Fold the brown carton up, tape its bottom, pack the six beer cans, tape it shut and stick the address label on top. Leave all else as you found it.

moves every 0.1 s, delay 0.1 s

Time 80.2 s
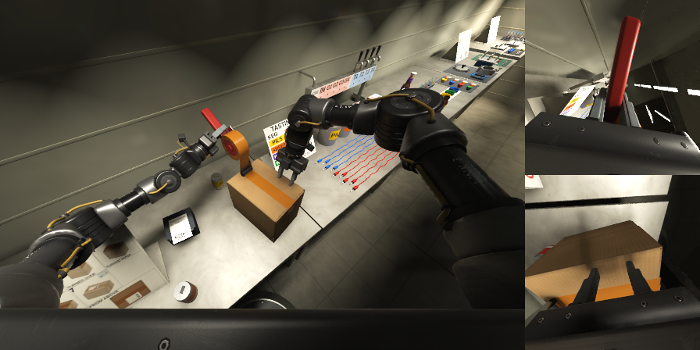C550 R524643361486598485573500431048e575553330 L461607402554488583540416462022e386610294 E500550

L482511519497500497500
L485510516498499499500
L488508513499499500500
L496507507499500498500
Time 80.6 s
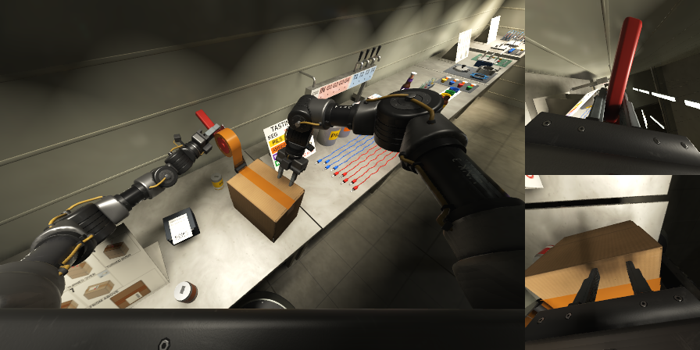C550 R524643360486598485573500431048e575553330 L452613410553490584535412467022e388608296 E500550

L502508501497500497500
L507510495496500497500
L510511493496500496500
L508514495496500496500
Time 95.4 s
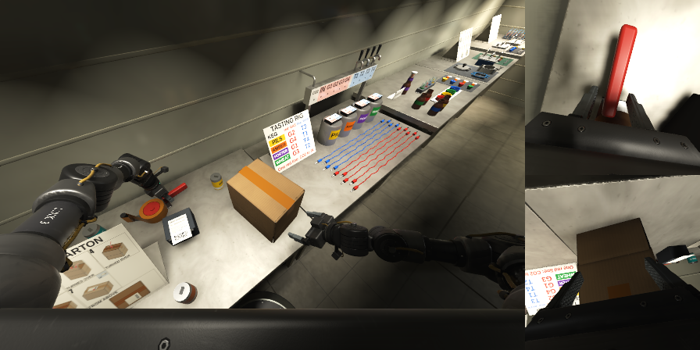C550 R537665324445565552432500427109e637603273 L381689372512598513573500432052e388584311 E500550

L503465498501512501500
L509460500503524503460
L517462501505538504460
L524469500506547505460
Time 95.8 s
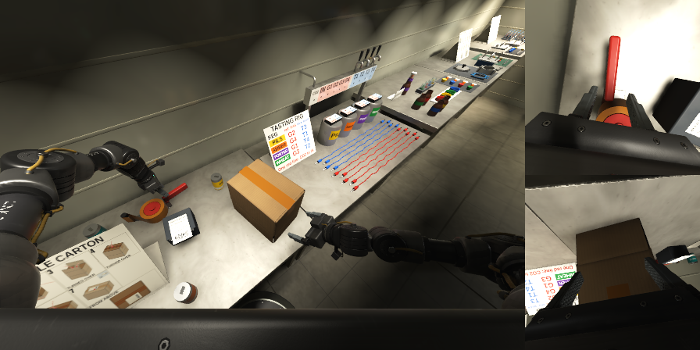C550 R537665324445565552432500427109e637603274 L382676371512598513559504420052e380573309 E500550

L530478500506551504460
L533486500507552504466e502487504
L535492502507553503500e507494506
L536494502508552502500e508497507
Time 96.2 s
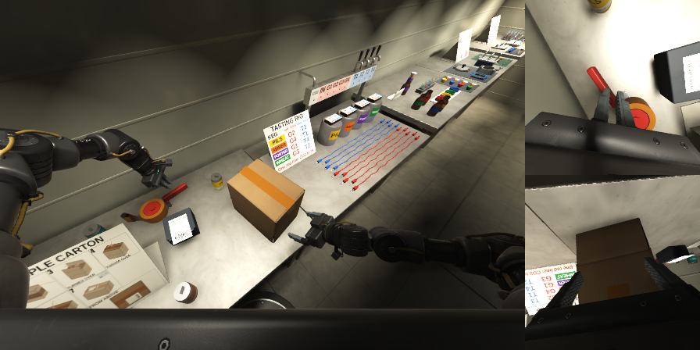C550 R536665324445565552432500427109e637603274 L394666372515598513490515402005e378562311 E500550

L539496502508552501500e512498508
L539498502509551501500e514499510
L541498503510552500500e516500511
L541497504510551498500e517502510
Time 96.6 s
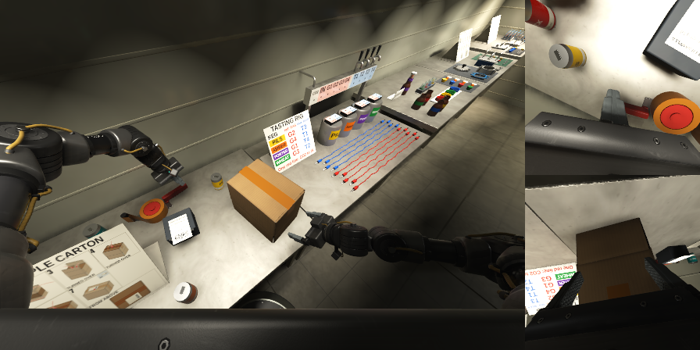C550 R537665324445565552432500427109e637603274 L410664373522597510424524439000e383561314 E500550

L541497505511551496500
L542497505513551495500
L542495507514550493500e522501512
L542493508515550492500e523506511
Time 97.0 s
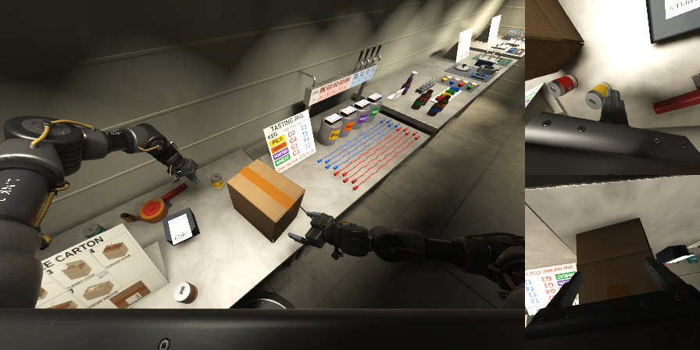C550 R537665324445565552432500427109e637603274 L430662375534594505408533521000e394561320 E500550

L542492508516548490500e523507509
L543492508518547488500
L542493509519546486500
L542494510520545485500
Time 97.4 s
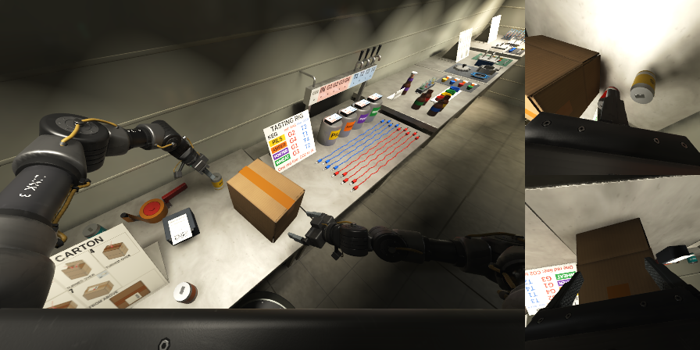C550 R536665324445565552432500427109e637603274 L449659378550587497452530582000e405564325 E500550

L541499510521541483500
L540506508521537482500
L530513504515526487500
L519515501509514492500
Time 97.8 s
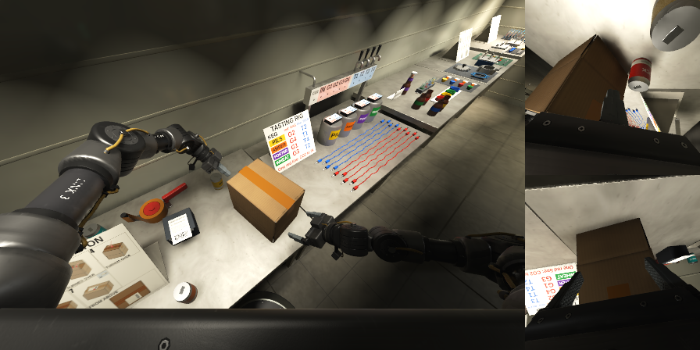C550 R536665324445565552432500427109e637603274 L464659382564576488506510599000e416572326 E500550

L510512500504506496500
L505507499502502498500
L503503499
L500501500500500499500
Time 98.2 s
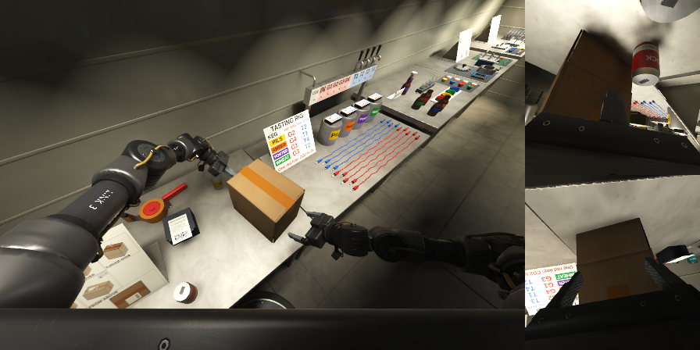C550 R536665324445565552432500427109e637603274 L470664382567572485521500598000e425582325 E500550

hold
hold
R490510509 L510511499
R481518516 L518520497
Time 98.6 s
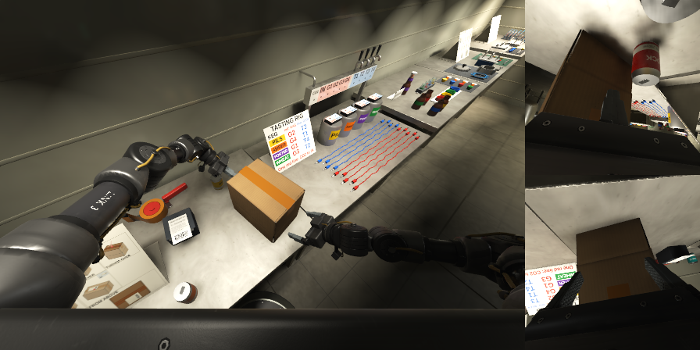C550 R536665324445565552432500427109e635604275 L470665382568572486521500598000e428586324 E500550

R482514516 L518517495
R489505511 L511506495e498493502
R493500506 L506499494e489485505
R495499503 L504498493e492488504
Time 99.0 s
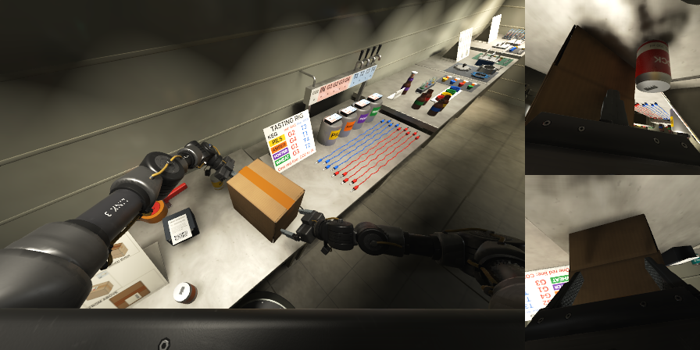C550 R530670329445565551432500427109e630608278 L476670380568572485521500598000e431589323 E500550

R497499502 L502499496
R500500502500499500500 L503500497
R508500504503495503500e508492498 L504501491499500496500
R517499505506490507500 L506501482498500490500
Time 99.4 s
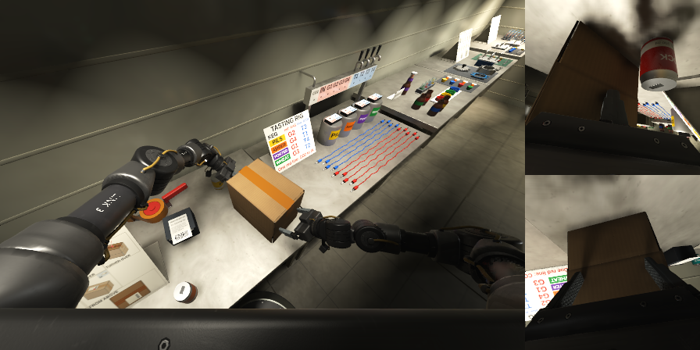C550 R529670331444565551433500426109e630607279 L477670379568572486521500598000e427586324 E500550

R523499507509486512500 L508501473496500482500
R526499508511483517500 L511500467494501476500
R526498510512482521500 L514500466494501473500
R525498511512483522500 L517500466494501472500
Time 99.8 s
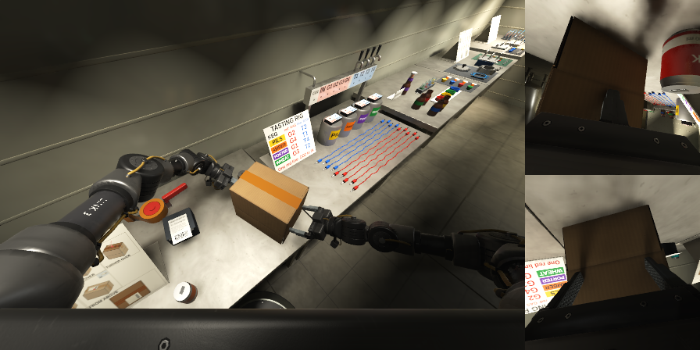C550 R540670334423546544451499413109e637603274 L480670368585550482520500598000e418596319 E500550

R521498510509485519500 L517501469495501475500
R514497508507487516500 L516499473496501480500
R505490504505492511500 L511492481497500486500
R497483499503498507500 L506485490498500491500
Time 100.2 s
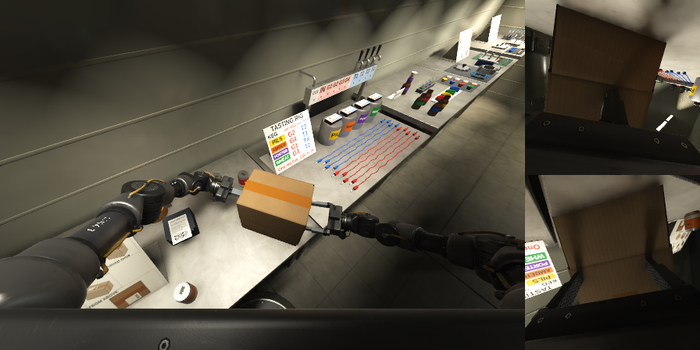C550 R549670336407521530469500405110e634605275 L484670358595522480521500598000e418607312 E500550

R494478497506500504500 L504479493498501494500
R494476497511500501500 L504477494499501495500
R495477499519500497500 L505477496
R495479500526500494500 L505479497
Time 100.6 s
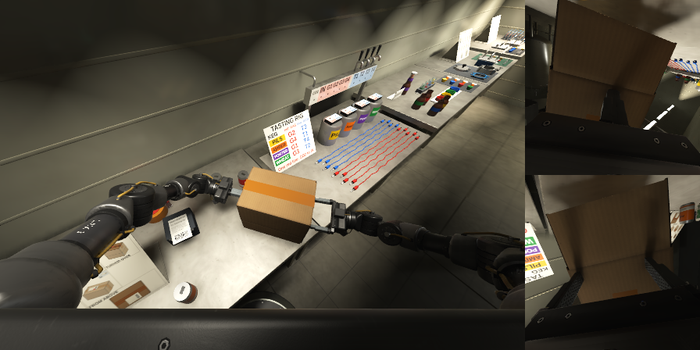C550 R549662336405513530471507405110e637604273 L484662356597512480520500598000e411605311 E500550

R495480500529500493500e506490501 L505480497
R494481500530499493500 L505483497
R495488500530498493500 L505489498
R494495500530498493500
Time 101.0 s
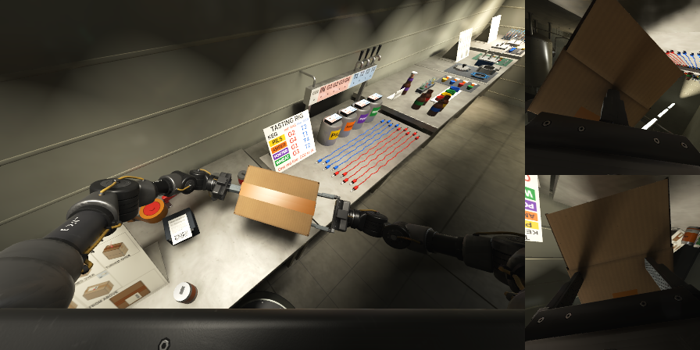C550 R549654336407510535474547416110e640600272 L484654355597511480520499598000e403600311 E500550

R495499500530498493500
R495499500529497492500
R494500500529496492500
R494500499529496492500
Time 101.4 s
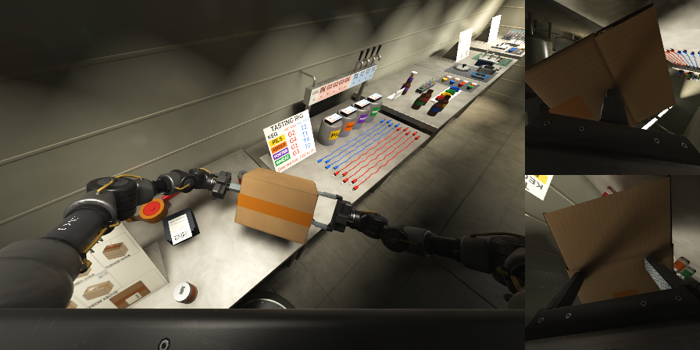C550 R549653336407503536483584448110e638601273 L484653355597511480520499598000e403599311 E500550

R494501499529496491500
R495501500529496490500
R495500500529496490500e495495515
R495501501528496489500e496493515
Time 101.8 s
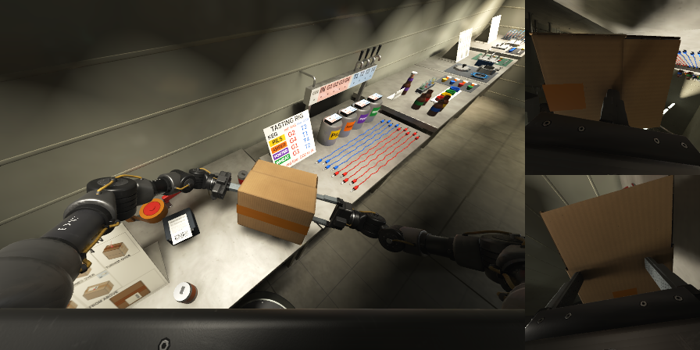C550 R549653336405499532493598484110e637602274 L484653355597511480520499598000e403599311 E500550

R495501501528496489500e497492514
R495501500528496488500e498492513
R495501500529496488500
R495500500528496488500
